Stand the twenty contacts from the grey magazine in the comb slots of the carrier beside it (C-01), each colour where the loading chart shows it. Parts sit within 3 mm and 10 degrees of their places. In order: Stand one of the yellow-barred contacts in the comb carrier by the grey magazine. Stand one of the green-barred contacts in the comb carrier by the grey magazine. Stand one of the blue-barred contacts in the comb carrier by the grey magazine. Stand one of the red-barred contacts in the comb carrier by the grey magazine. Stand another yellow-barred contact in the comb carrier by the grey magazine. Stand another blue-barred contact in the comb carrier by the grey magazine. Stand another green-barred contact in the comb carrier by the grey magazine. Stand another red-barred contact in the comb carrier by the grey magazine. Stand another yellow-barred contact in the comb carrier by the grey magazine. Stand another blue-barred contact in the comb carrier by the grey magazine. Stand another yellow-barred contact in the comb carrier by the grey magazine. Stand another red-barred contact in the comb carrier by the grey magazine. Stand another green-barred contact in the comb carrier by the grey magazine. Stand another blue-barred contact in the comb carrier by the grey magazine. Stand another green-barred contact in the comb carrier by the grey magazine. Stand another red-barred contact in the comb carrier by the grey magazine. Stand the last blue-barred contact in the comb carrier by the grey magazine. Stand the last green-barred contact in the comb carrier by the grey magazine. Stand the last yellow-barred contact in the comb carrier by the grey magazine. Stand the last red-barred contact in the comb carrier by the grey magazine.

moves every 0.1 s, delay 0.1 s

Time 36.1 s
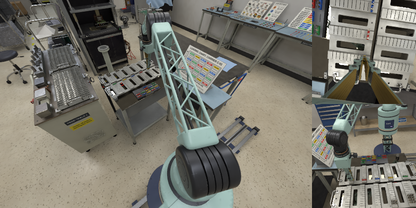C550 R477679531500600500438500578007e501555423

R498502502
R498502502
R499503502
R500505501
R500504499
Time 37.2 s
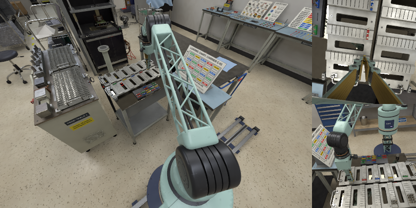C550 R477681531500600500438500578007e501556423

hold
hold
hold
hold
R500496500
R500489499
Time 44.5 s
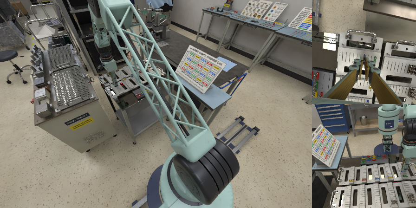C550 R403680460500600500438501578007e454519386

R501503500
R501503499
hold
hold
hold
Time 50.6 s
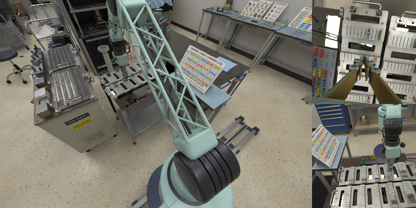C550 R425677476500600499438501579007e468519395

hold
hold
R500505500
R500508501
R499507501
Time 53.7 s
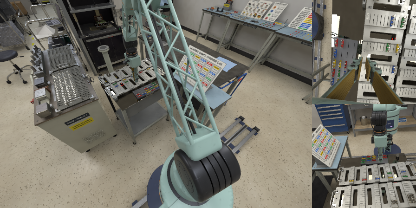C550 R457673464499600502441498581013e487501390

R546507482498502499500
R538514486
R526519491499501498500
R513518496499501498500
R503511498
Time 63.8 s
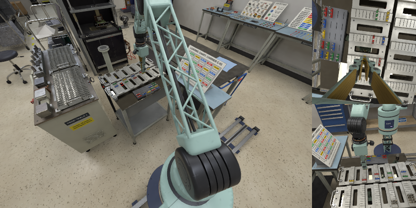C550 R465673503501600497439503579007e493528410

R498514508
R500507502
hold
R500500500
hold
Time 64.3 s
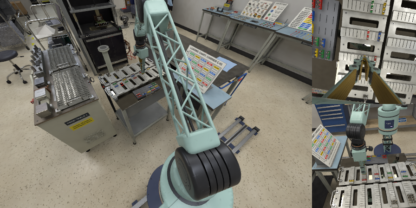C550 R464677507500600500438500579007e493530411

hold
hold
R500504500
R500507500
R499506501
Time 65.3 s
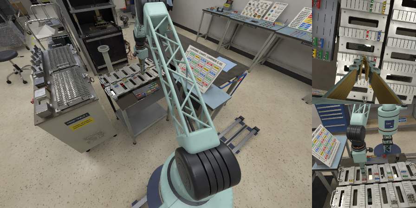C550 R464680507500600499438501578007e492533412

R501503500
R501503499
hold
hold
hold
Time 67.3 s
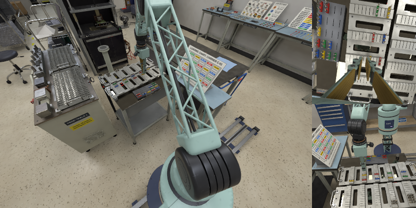C550 R469674497499600502439498579013e496515404

R521499455498502499500
R521500455498502499500
R521503455
R519508460498502499500
R516515468
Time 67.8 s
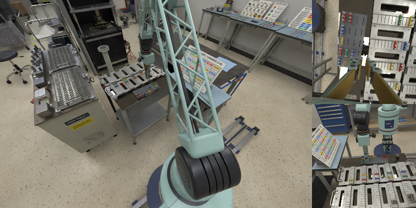C550 R480674472500600502442498581013e502500395

R510518478497501499500
R505516489
R501510497
R500505500
hold
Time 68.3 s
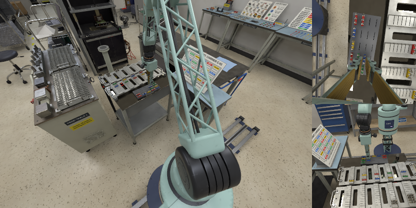C550 R484681464500600500443500582013e502502396

hold
R500508500500501500500
R501515500
R501513500
R500505500
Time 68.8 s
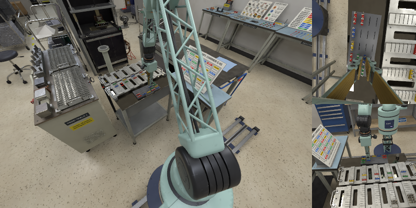C551 R485686464500600500444500583013e502505398

hold
R500501500500500500487
hold
R500500500
hold
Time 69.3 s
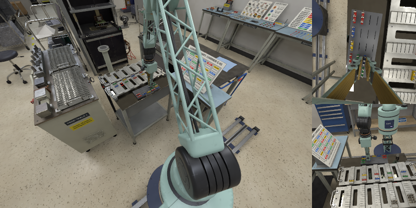C550 R484686464500600500444500583007e502505398

hold
hold
R500499500
R500497500
R500489500
R500478500
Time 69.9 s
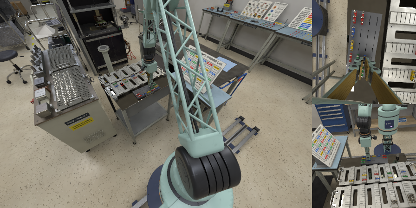C551 R484684464500600500444500583007e502504397

R500469507500499500500
R500468521
R500475535499499500500
R500487545499498500500
R499497550
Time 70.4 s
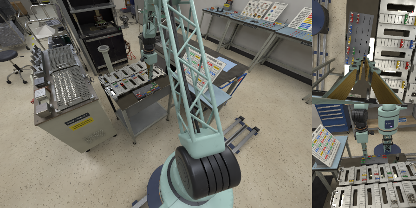C550 R484670478500600499442501581007e504502397

R499501551501499500500
R500501551502499500500
R500502551503498501500
R500503551
R500504551503499500500
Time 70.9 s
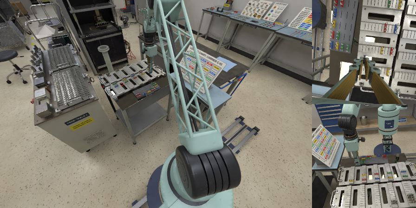C550 R484670504500600498440502580007e505521410

R499508547503499500500
R499515539503499500500
R500518527503499500500
R501517514
R501511505
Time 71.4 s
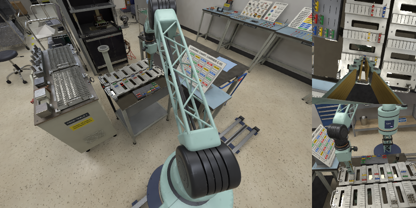C551 R484677522501600498438502578007e505541418

R500505501
hold
hold
hold
R501504501
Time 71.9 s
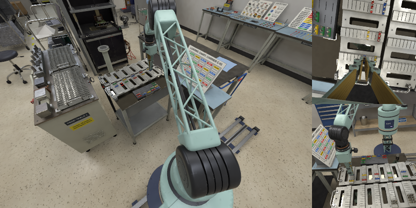C550 R484678522500600500438500579007e505540418

R501507501
R500506502
R499502502
R498502502
R498503502
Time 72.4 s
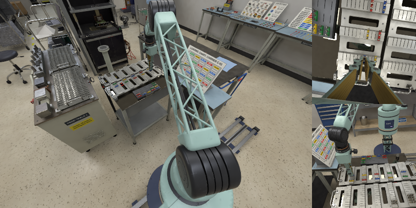C550 R484679523500600500438500579007e505542419

R499503501
R500503500
R500503499
R501504499
hold
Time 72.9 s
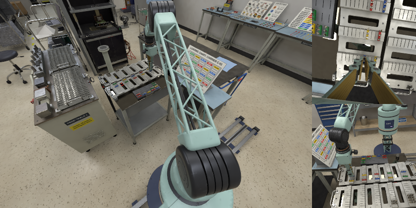C550 R484681523500600500438500579007e505543419

hold
R500501500499500500515
R500501500500500500506
hold
hold
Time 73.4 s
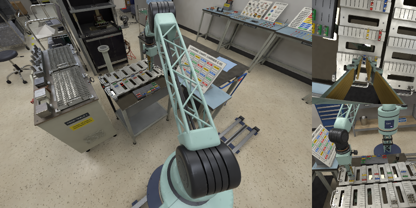C550 R484682523500600500438500579013e505543420

R500498500
R500492499
R500485496
R499481481
R499482464499501500500
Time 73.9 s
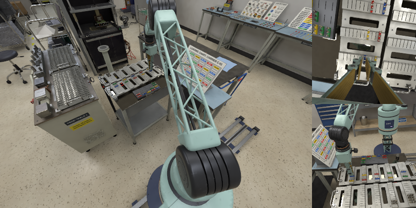C551 R484677519500600500438500579013e505536416

R499487452
R498495448499501500500
R498499445
R498499445498501500500
R498500446498502500500
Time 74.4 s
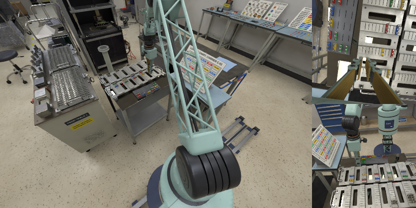C550 R483673491500600502440498580013e504511403

R498500446
R498500445497501499500
R498500446497502499500
R498501446
R499503447497501500500
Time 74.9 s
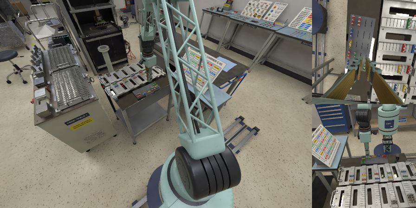C550 R482674462500600503442498582013e501495390

R499511455497501500500
R499518466
R499519480
R500514492
R500508499498501500500
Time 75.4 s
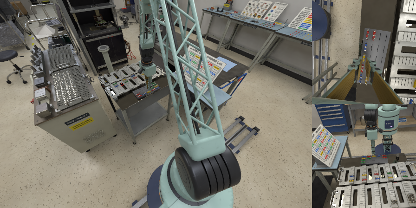C550 R482681446500600501443499582013e499494389

hold
hold
hold
R500508500
R500515500
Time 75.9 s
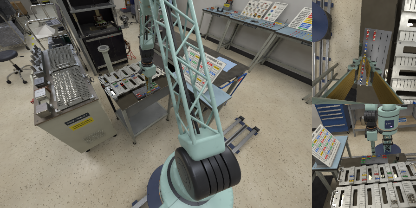C550 R482683446500600500444500583013e499496390

R500514500
R500505500
R500501500
hold
hold
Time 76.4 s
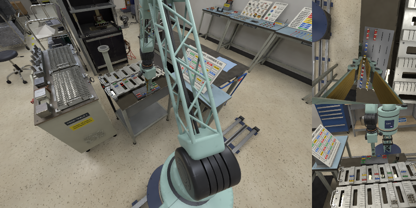C550 R482686446500600500444500583013e498498392

R500499500500500500487
hold
R500500500
hold
hold
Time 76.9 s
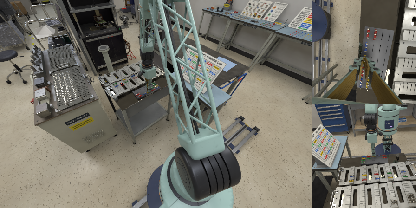C550 R482686446500600500444500583007e498498392

R500498500
R500494500
R500483500
R497473500
R485467501500499500500
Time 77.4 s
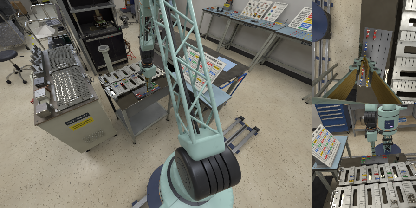C550 R481679446500600501444499583007e499493388

R470470502
R458481503499498499500
R452492503
R448499504
R448500503500499501500
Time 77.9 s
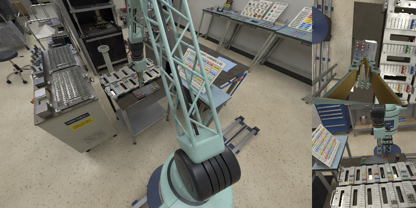C550 R460670447502600500442501581007e487492382

R449501503500498502500
R449501503
R449501503501499502500
R449501503501498502500
R449501503
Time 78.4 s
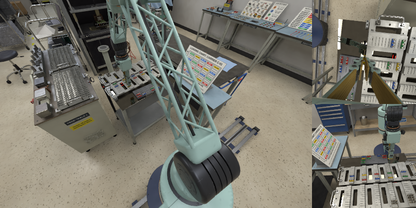C550 R432670449501600500439501580007e471499380

R451504503
R457511503501499501500
R466516502
R480517502501499502500
R493513500
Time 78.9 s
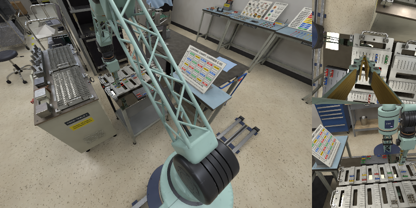C550 R411676450502600500438502579007e458509381

R499507500
hold
hold
R501504500
R500507500
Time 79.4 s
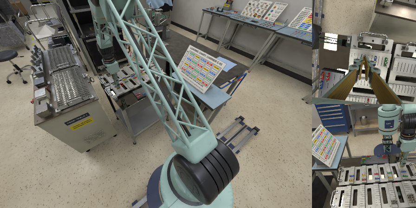C550 R411678450500600500438500579007e458510382

R499506501
R499502502
R499502502
R498503502
R499504501
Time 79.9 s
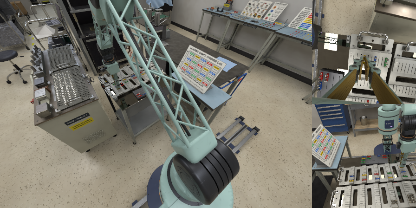C550 R410680451500600500438500579007e458511383

R500504500
R501503500
R501502499
hold
hold
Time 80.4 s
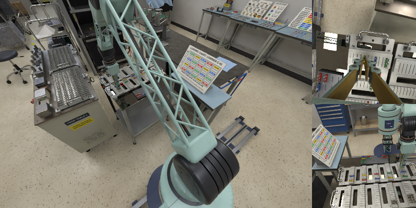C550 R411681451500600501438499578007e457512383

R500501500
hold
R500500500500500500515
R500500500500500500506
hold
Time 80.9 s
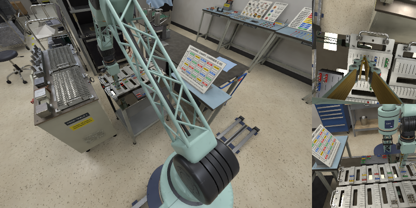C550 R411681451500600500438500578017e457512383

hold
R500499500
R500493500
R503486499
R516482495
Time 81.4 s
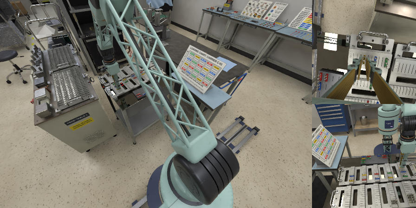C550 R411678451500600500438500578013e458510382

R532483491499501500500
R542488488499502500500
R547495487499502500500
R548500486499502499500
R549500486499502499500
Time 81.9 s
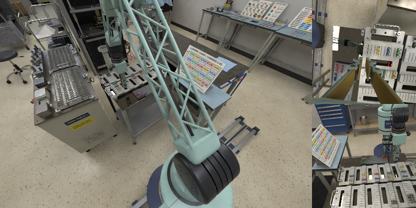C550 R433673444499600501440499580013e471497379

R548501486499502499500
R547504487
R540512488499501498500
R530518491499502498500
R517518495
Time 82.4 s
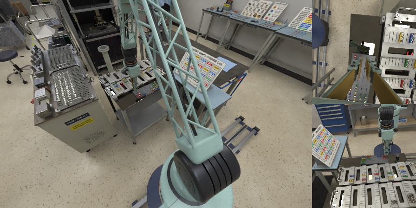C550 R456678438499600501443499582013e483493381

R506513498
R501507500
hold
R500500500
hold
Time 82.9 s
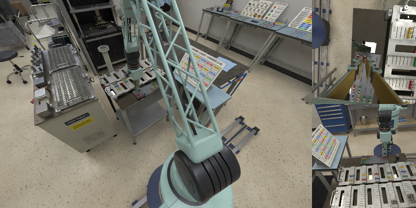C550 R457682438500600500443500582013e483495383

R500501500
R500508500
R499514500
R499512500
R500505500
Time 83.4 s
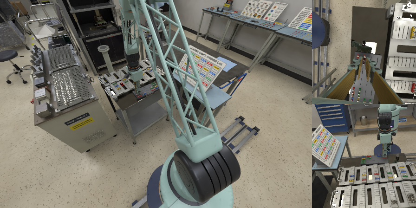C551 R457686437500600500443500582013e481498385

R500502500
hold
hold
R500500500500500500487
R500500500
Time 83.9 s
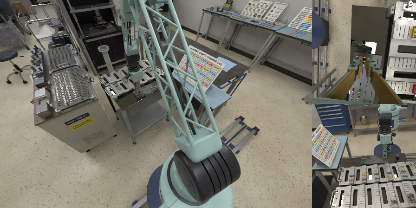C550 R457686437500600500443500582012e481499386

hold
hold
hold
R500498500
R500493500
R500482500
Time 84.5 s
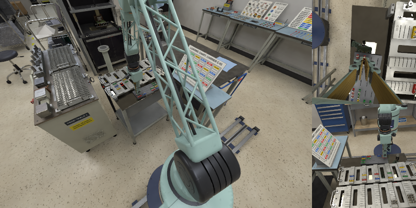C550 R457686437500600500443500582007e482498385

R498472502
R490467512500499500500
R480471524499498500500
R472482533499498499500
R467493538500498500500
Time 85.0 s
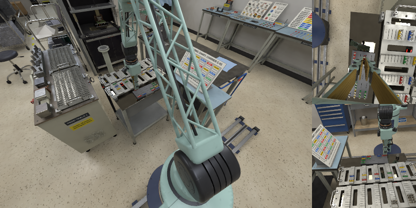C550 R451671444500600500442500581007e481493381

R465501540501498500500
R467504540501498501500
R471511534502498501500
R477517527502498502500
R485518516
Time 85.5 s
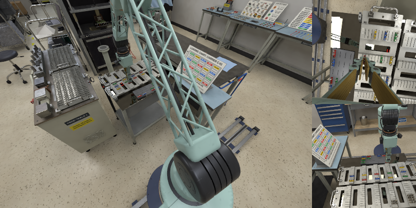C550 R434673464502600498439503579007e472509390

R494514507502499502500
R499507502
R501503500
hold
hold
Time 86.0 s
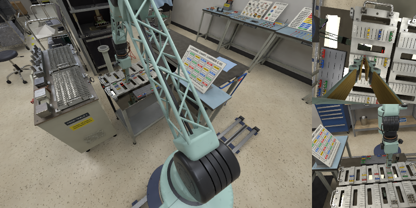C550 R432678467500600500438500578007e472511391

R500505501
R500508501
R499506501
R499501502
R498502502
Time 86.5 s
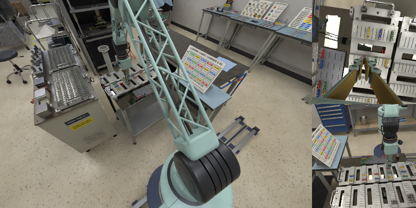C550 R432680467500600500438500578007e471513392

R498502502
R499503501
R500502500501500500500
R501503499
R501503499
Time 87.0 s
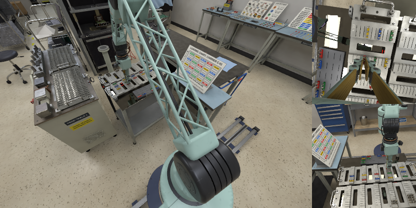C550 R431681467500600500438500578007e471514392

hold
hold
hold
R500500500500500500515
R500500500500500500506
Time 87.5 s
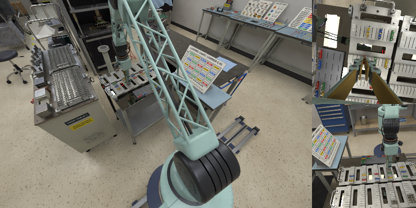C550 R432681467500600500438500578007e471514393

hold
hold
R500500500
hold
R500497500
R500490500
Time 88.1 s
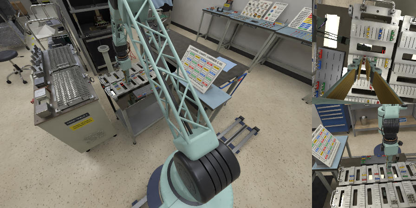C550 R432681467500600500438500578013e471514392

R509483501
R525481504500501500500
R540485507499502500500
R547493507
R549498508499501500500
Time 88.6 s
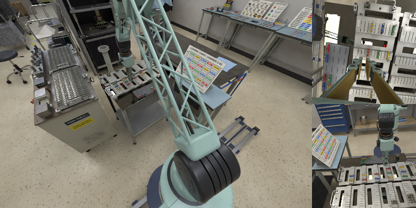C550 R444673469500600500439499579013e481506392

R550500508500502499500
R550500508500502499500
R550500507
R550501508500501499500
R550502509500502499500
